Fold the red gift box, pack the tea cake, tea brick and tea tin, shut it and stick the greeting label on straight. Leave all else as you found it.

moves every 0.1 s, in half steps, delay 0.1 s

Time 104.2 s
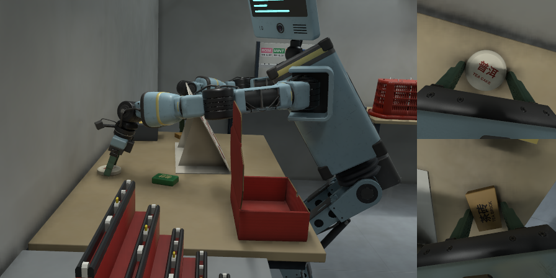C514 R479621745500600500450500586057e545570785 L421622611466594500498500600087e511556583

R500500500500500500497 L500500500500500500497
hold
R500500500500500500497 L500500500500500500497
hold
R500500500500500500497 L500500500500500500497
hold
L500500500500500500497
hold
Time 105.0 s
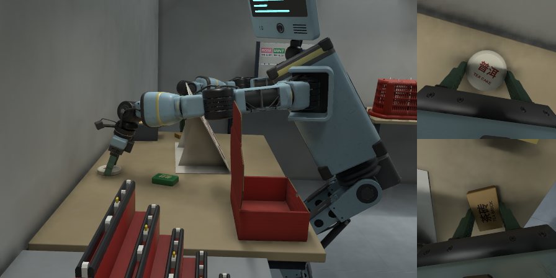C514 R479621745500600500450500586050e545570785 L421622611466594500498500600078e511556583

hold
R500476500 L502472501
R501452498 L503442503
R511430496494508500500 L511416509502502501500
R526424494489516501500 L523406517500504500500
R550422490487528500500e524478543 L538398529501506498500e517454477
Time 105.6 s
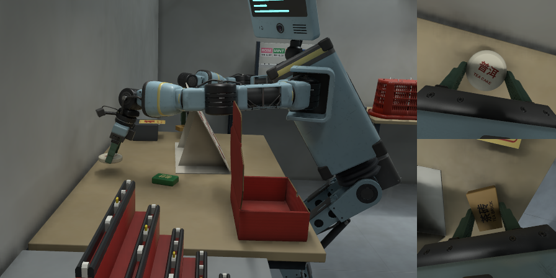C514 R480613744500600499452501587050e545566786 L422612612466594500499499600078e512552580

R575434485487538494500e531484550 L551402538501506498500e519454474
R592442481491540489500e531480547 L560402543501506498500e519458477
R600454477496538486500e526474540 L565406544503506497500e517464480
R602460476502536488500e526464538 L566404546503506497500e516464487
R599466479507534495500e526458535 L566408546501506496500e515466492
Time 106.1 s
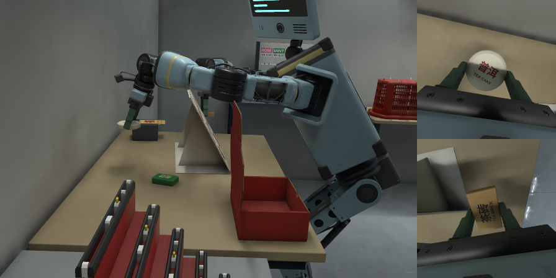C514 R503594739503599490486510598050e552560798 L438582623467594503505498600078e517540574

R585470483508530506500e522464527 L566406546500508497500e508464499
R573476485511526515500e516474519 L568406547501508498500e506466502
R556480490513520516500e508476509 L567406548501510498500e505464507
R539484494511514515500e506470505 L565408547500512500500e504458514
R518492497e505478504 L564408549499512502500e503456518
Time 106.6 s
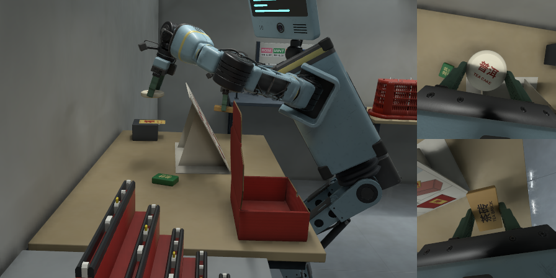C514 R521588736493600499508501600050e557551805 L455559633468595506512498599078e519531574

R506498500 L562410547499512502500e500458521
R500500500500500500500 L558416546499514502500e501456524
L550428537499512502500e502460523
L541442529499510502500e502468520
L529456522500508500500e501476517
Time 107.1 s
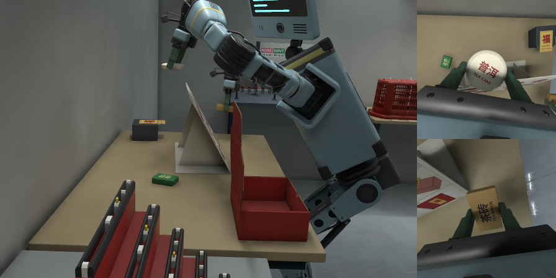C514 R524587735489599502511499599050e558548805 L472534646467594508524500597078e520519579

L514476512
L505494504
L500500500
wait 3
B500501500
B499502501
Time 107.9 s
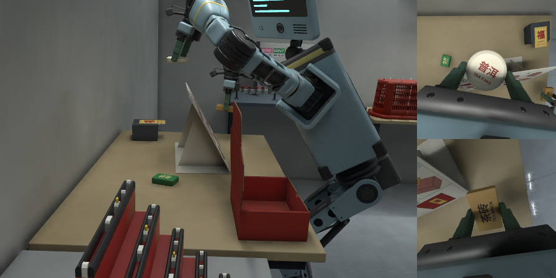C514 R524587735489599502511499599050e558549805 L475530648468594509526500596078e520516581

B498504501
B497507501
B497509502
B496511503
B495513503
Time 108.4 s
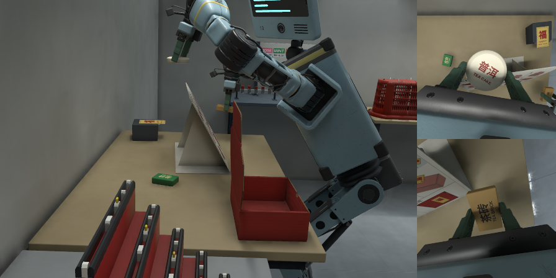C514 R524587732489599502510499599050e558549802 L476530644467594509526500597078e521516578

B494515503
B494517504
B493519504
B492521505
B491523505
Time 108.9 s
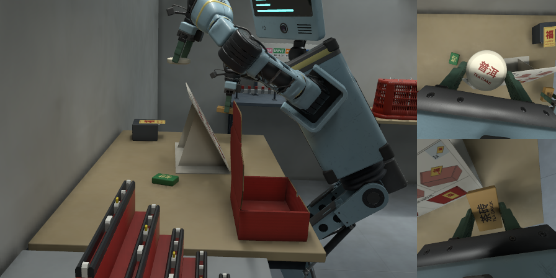C514 R524587722489599502509499600050e557549792 L477530633467594508525500597078e523516567

B491525505
B490527506
B489528507
B489529507
B488531507
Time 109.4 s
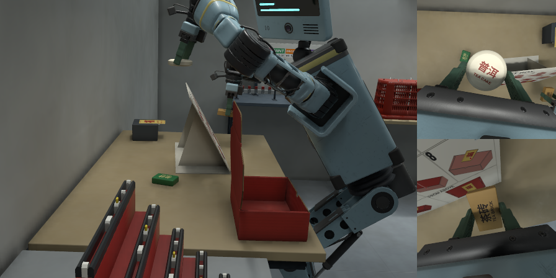C514 R525587705489599502507499600050e556549775 L479530615467594507522500597078e528516550

B488532507
B487534507
B487535508
B486536508
B486537508
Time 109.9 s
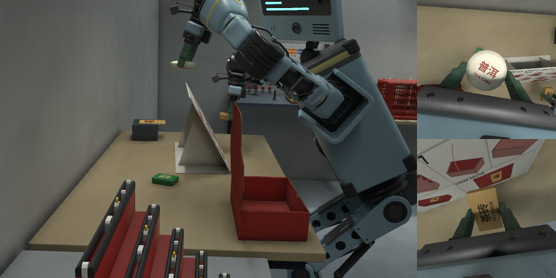C514 R526587683489599501504499600050e555549755 L483530592467594507520500598078e533516529

B485538508
B485538509
B485539509
B485539509
B485539509
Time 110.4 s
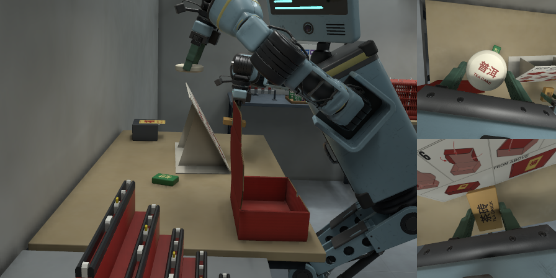C514 R529587658489599501501499600050e556549730 L489530565467594506517500599078e541516504

B485539509
B485540509
B485540509
B485540509
B485540509
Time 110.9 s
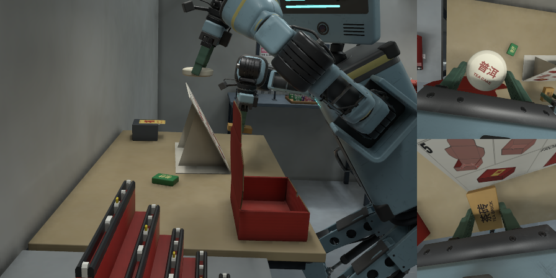C514 R532587631489599501497499600050e556549705 L496530538467594504513500599078e550516478

B485540509
B485539508
B485538508
B485537508
B486537509
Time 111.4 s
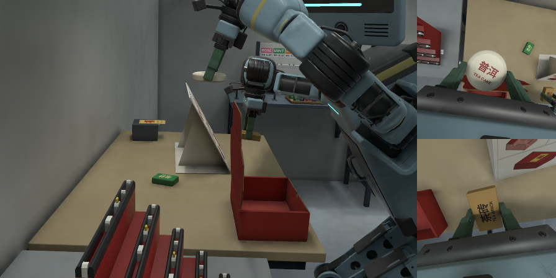C514 R536587606489599500494499600050e558549680 L503530511467594503510500600078e559516453

B487536508
B487535508
B487533507
B488532507
B488530507
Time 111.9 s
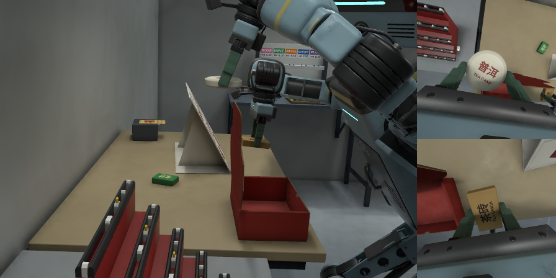C514 R541587583489599500491499600050e561549657 L510530487466594502507500600078e568516431

R500500500 B489528507
B490527506
B490526506
B491524505
B492522505
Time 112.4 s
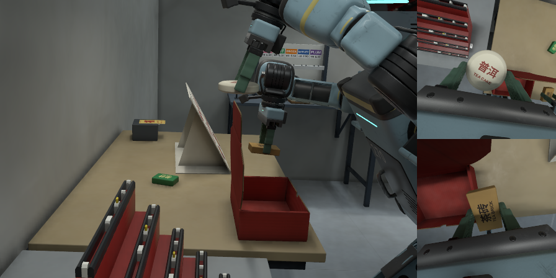C514 R545587564489599500489499599050e563549640 L517530468466594501504500600078e576516413

B492521504
B493519504
B494516504
B495514504
B495512503
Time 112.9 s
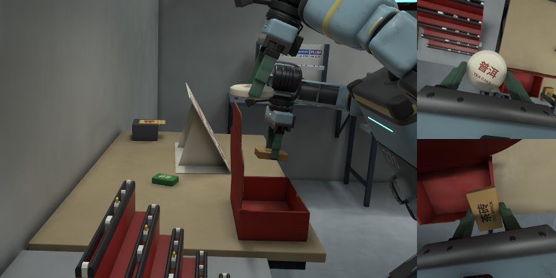C514 R549587551489599500487499599050e565549627 L522530454466594501503500600078e582516401

B496510502
B497508501
B498506501
hold
hold
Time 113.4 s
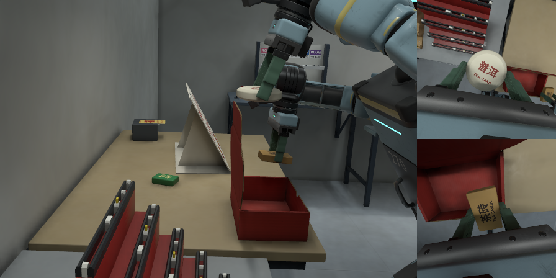C514 R550587545489599499486499599050e566549621 L524530449466594501502500600078e585516395

hold
R494506479500502497500
R489512454501504496500
R483516433501506496500
R479520422500506494500
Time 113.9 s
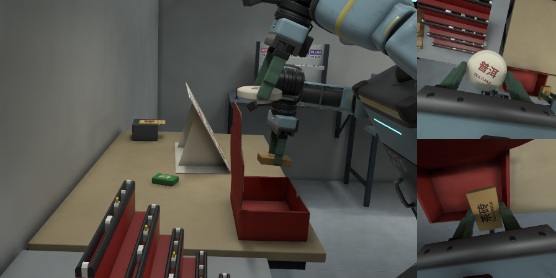C514 R549588541491600500488499599050e563549616 L524530449466594501502500600078e585516395

R477524413501506493500
R475524408501508493500
R477522413500508494500
R481518426500506494500e487502429
R485514443498504496500
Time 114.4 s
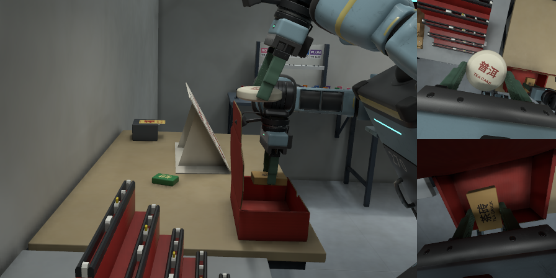C514 R543594518497600501494499600050e555552593 L524530448466594501502500600078e585516395

R488510458498504499500
R494506476
hold
hold
hold
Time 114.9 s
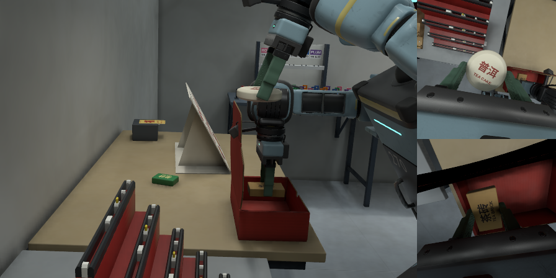C514 R540597508500600501497499600050e554553583 L524530448466594501502500600078e585516395

hold
R500522500
R500544497500500497500
R500560497
R501564498
